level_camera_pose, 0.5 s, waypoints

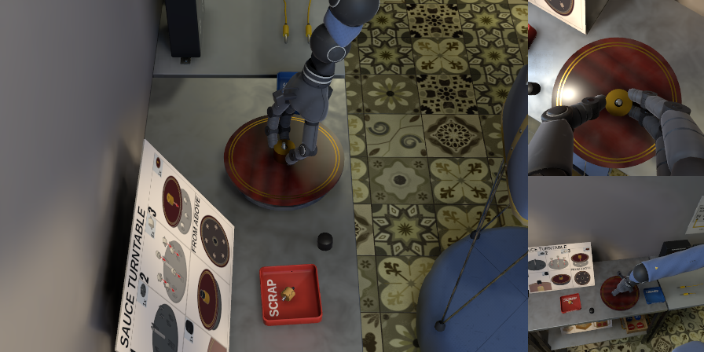R 35 1344 1198, -30 94 -15, -44 0 90, 31, tips 0 -25 176, 15 28 178, -15 30 178. Base. Camera 1422, -1 77 64, 100 1 0
R509836550470594485456500590031t500500500i500500500m500500500 B500500500

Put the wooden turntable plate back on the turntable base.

R509833550470594485456500590038t500496500i500504501m500504500
